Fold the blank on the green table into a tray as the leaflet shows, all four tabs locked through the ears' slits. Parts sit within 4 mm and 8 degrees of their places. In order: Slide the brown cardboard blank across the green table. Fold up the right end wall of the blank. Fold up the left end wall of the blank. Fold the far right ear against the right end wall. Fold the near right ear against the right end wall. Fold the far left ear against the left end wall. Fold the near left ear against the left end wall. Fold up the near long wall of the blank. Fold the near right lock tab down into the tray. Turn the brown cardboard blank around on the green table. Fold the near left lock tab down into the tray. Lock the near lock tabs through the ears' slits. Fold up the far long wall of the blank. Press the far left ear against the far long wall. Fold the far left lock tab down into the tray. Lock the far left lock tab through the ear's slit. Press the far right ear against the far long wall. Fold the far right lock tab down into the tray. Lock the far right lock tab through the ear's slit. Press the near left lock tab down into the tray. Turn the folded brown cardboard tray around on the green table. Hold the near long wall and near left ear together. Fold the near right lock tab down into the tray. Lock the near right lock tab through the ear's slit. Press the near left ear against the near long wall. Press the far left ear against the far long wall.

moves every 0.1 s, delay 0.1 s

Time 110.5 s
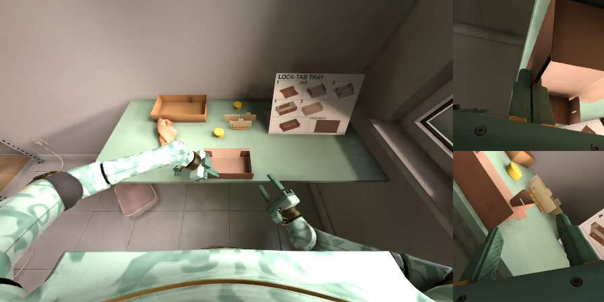C554 R535637314458510590536411527060e613593235 L489650323558582500502499600000e401584283 E500554

R491505497511489490500
R492506497510489490500
R492506498510489490500
R492505498510489490500
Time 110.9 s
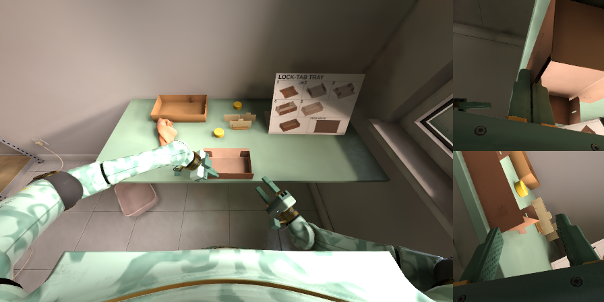C554 R532640313445503583519403516060e612593240 L489650323558582500502499600000e401584283 E500554

R490506499511489489500
R488507501511489489500
R486506506508491492500
R485504512504495496500
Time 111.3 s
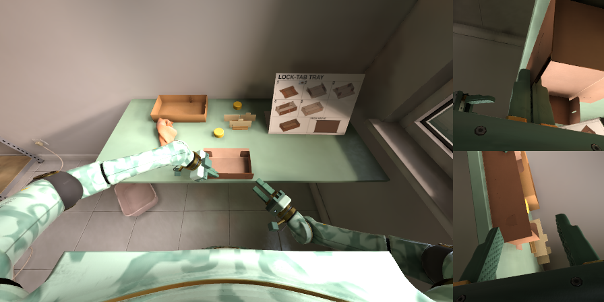C554 R527642313433500574502400502060e611593245 L489650323558582500502499600000e400584283 E500554

R488502511501498499500
R494500506
hold
hold
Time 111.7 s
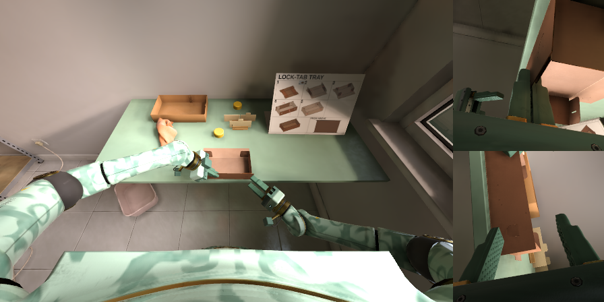C554 R523643317430500572500400500060e608595250 L489650323558582500502499600000e401584283 E500554

hold
hold
R494495508
R488492515
R488493515
